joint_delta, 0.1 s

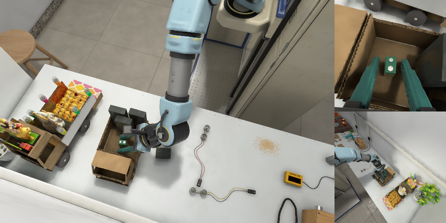R joints 24 56 23 84 -81 58 -58, 803 -396 81, 14 -67 -73, -98 -21 1, 38. Torso joints 630. Camera 965 -191 816, -40 -12 -91, -30 95 1

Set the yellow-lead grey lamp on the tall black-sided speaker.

R499493502505503503500500
